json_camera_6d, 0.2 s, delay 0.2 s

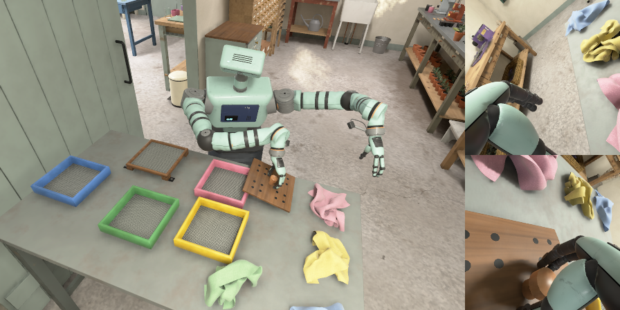R 172 107 1147, -33 68 66, 37 73 -57, 52, tips 12 7 105, 18 71 106, 4 71 106. L 514 40 1024, -5 77 63, -18 -63 76, 81, tips 13 10 103, 18 -89 104, 3 -90 105. Base. Camera 858, 4 -77 -63
{"right": {"position": [0.172, 0.107, 1.147], "rotation": [0.869, -0.060, 0.491, 0.372, 0.734, -0.568], "gripper": 0.052, "thumb": [0.012, 0.007, 0.105], "index": [0.018, 0.071, 0.106], "middle": [0.004, 0.071, 0.106]}, "left": {"position": [0.514, 0.040, 1.024], "rotation": [-0.983, 0.072, -0.167, -0.175, -0.628, 0.758], "gripper": 0.081, "thumb": [0.013, 0.010, 0.103], "index": [0.018, -0.089, 0.104], "middle": [0.003, -0.090, 0.105]}, "base": [0.000, 0.000, 0.000]}

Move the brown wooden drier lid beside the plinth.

{"right": {"position": [0.172, 0.107, 1.148], "rotation": [0.872, -0.067, 0.485, 0.374, 0.731, -0.571], "gripper": 0.042, "thumb": [0.012, 0.012, 0.105], "index": [0.018, 0.066, 0.106], "middle": [0.004, 0.064, 0.106]}, "left": {"position": [0.513, 0.040, 1.024], "rotation": [-0.983, 0.072, -0.167, -0.175, -0.628, 0.758], "gripper": 0.081, "thumb": [0.013, 0.010, 0.103], "index": [0.018, -0.089, 0.104], "middle": [0.003, -0.090, 0.105]}, "base": [0.000, 0.000, 0.000]}
